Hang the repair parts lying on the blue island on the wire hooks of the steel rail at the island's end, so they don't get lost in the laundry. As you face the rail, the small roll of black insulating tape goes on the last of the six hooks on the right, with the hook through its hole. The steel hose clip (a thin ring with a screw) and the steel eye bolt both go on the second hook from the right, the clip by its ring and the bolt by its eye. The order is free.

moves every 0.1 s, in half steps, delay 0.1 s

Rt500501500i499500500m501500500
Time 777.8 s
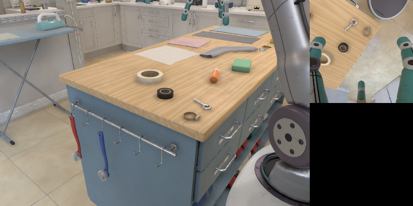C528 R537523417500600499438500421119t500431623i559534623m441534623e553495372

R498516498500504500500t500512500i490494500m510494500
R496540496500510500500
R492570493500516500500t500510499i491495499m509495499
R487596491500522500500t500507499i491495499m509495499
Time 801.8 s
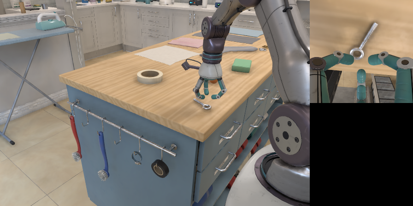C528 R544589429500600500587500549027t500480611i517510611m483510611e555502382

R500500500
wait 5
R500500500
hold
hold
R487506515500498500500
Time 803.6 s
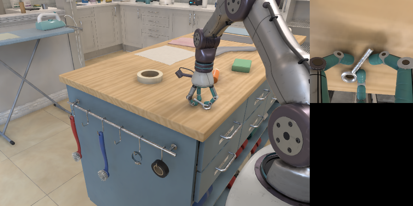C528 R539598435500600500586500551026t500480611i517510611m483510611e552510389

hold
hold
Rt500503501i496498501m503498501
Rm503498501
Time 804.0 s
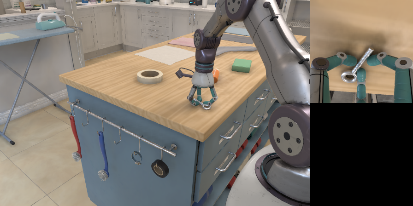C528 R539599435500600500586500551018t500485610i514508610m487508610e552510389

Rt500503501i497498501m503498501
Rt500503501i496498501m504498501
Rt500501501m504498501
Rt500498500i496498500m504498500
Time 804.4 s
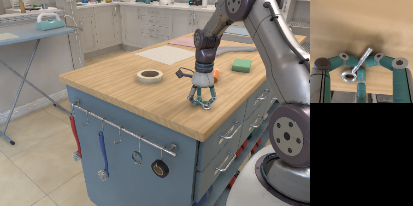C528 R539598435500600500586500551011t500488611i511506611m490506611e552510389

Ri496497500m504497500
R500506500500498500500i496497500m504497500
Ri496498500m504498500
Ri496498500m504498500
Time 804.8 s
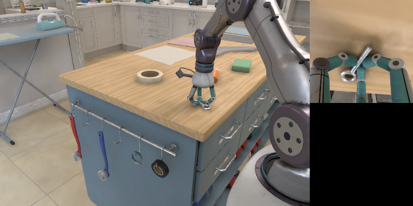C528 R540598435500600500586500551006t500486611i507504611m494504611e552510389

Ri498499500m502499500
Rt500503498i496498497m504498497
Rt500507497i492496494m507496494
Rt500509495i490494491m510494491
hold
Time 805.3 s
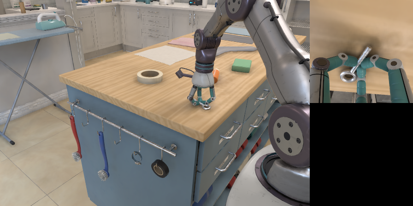C528 R539599435500600500586500551003t500487610i505503610m495503609e552510389

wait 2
R500496500
R500486500
R502472500
R502462498
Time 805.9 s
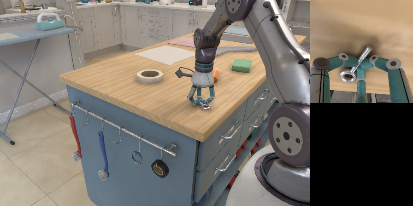C528 R539597435500600500586500551003t500487610i505503610m495503610e552509388

R502462498
R500468500
R500478500
hold
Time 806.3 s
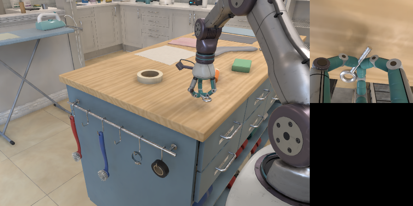C528 R539590435500600500586500551003t500487610i505503610m495503610e553507385

hold
hold
R481498485500486500500
R460494468500470500500
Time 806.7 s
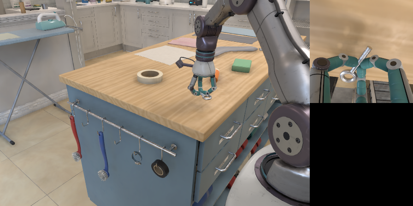C528 R538589434500600500584500555003t500487610i505503610m495503610e552506385

R435490452500454500500
R420490439500440500500
R410488432500430500500
R403488428500426500500
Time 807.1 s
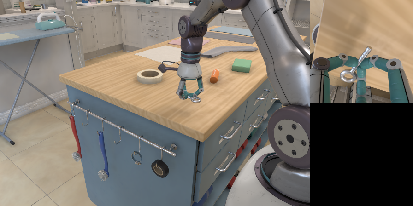C528 R522587422500600500555500584003t500487610i505503610m495503610e544502377

R401488426500424500500
R401490426498422500500
R399498428500420500500
R398510434500420500500
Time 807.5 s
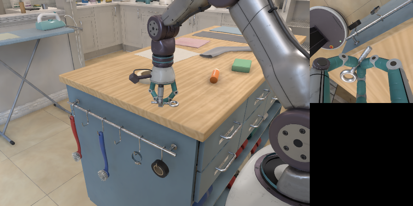C528 R500586407500600500500500600003t500487610i505503610m495503610e534502370

R402532442500418500500
R407556454500418500500
R424582475500428500500
R442602496500440500500
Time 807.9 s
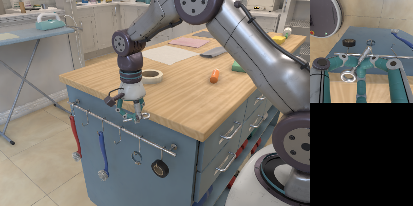C528 R480597397501600500446501584003t500487610i505503610m495503610e520511368

R456614509500448502500
R465616516500454502500
R479610519500466502500
R491598519500480502500
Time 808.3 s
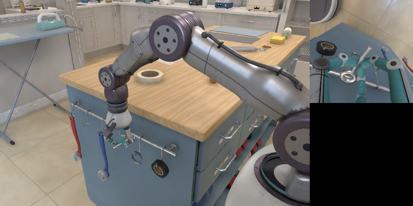C528 R472621400501600499422501562003t500487610i505503610m495503610e511531373

R501576516
R507554514
R508528507
hold
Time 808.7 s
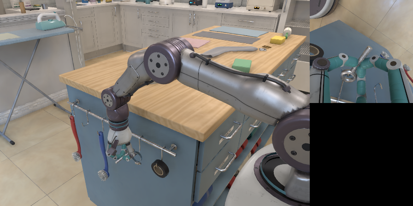C528 R473633403501600500419501559003t500487610i505503610m495503610e509540376

hold
hold
hold
hold
R504498502
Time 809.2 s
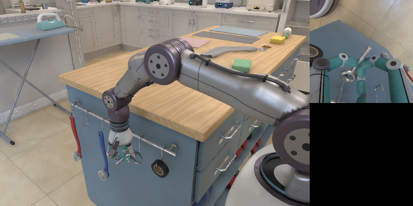C528 R473633403500600500420500559003t500487610i505503610m495503610e509540376

hold
hold
hold
R505498510
R507500518500502500500
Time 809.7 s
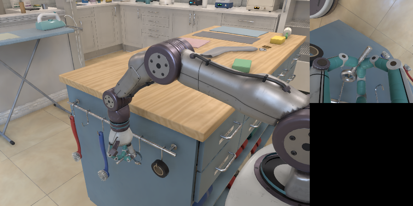C528 R473633403500600500420500559003t500487610i505503610m495503610e509540377

R507500522
R507500522500504500500
R507504514
R504508506
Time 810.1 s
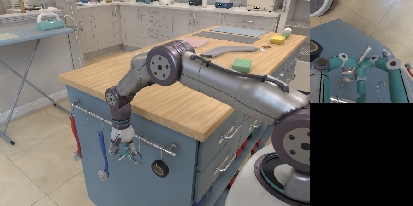C528 R474633407501600500421501561003t500487610i505503610m495503610e510543379

R502510504
R504512504
R504516502
R504516500
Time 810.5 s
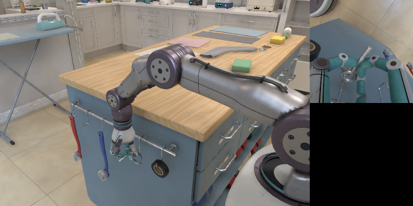C528 R475636408501600500421501561003t500487610i505503610m495503610e510545379

R502516500
R502514500
R502508500
hold
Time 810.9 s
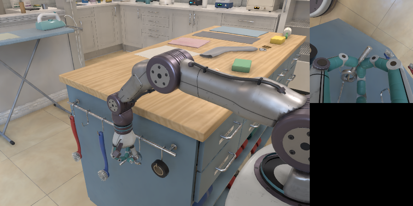C528 R475640408501600500421501561003t500487610i505503610m495503610e510548380

hold
hold
hold
hold
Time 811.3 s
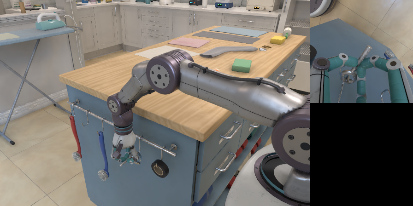C528 R475640408501600500421501561003t500487610i505503610m495503610e510548380

Rt500506497i493496494m507496494
Rt500500499i501501498m499501498
Rt500495501i510506501m490506501
Rt500493502i512507502m488507502
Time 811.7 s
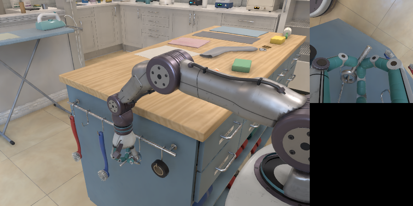C528 R475640408501600500421501561007t500485610i507504609m493504609e510548380

Rt500494501i511507502m489507502
hold
Rt500499500i503501500m497501500
hold
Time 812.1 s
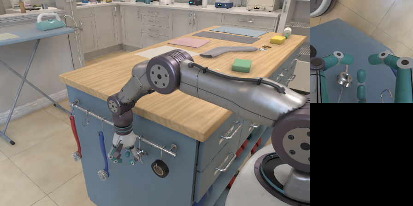C528 R475640408501600500421501561028t500479611i518510611m482510611e510548380

R498488494
R491472487500496502500
R480458473500492502500
R471452460500488500500m499500500
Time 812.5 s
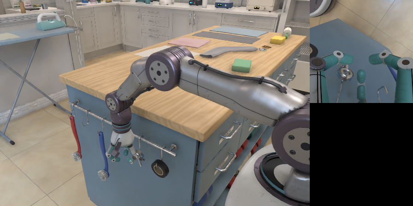C528 R472635405500600500419500559028t500479611i518510611m482510611e509543377

R463452446500484500500t500491500i508504500m492504500
R458454439500480500500
R460460442500482500500t500493500
R467468454500486500500
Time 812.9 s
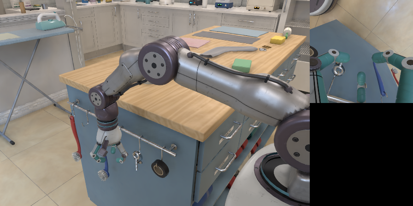C528 R463625393500600500412500548043t500471611i524514611m476514611e505537369

R480480473500492500500
R493490488
hold
hold
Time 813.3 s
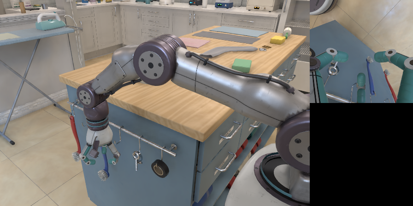C528 R460623389500600500411500545045t500470611i525515611m475515611e504536367

hold
hold
hold
hold
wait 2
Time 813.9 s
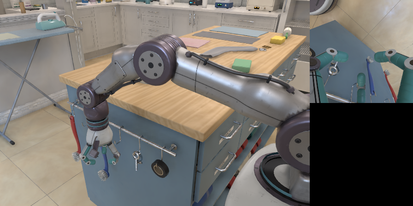C528 R460623389500600500411500545045t500470611i525515611m475515611e504536367

hold
hold
hold
hold
hold
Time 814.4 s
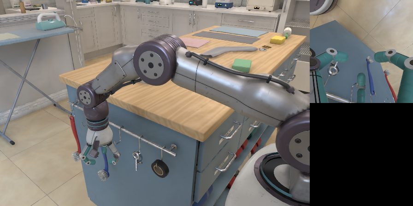C528 R460623389500600500411500545045t500470611i525515611m475515611e504536367

hold
hold
hold
hold
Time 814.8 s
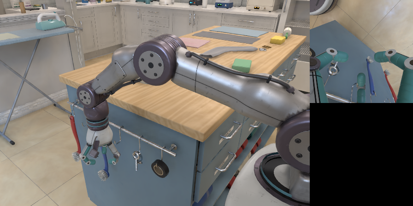C528 R460623389500600500411500545045t500470611i525515611m475515611e504536367

done
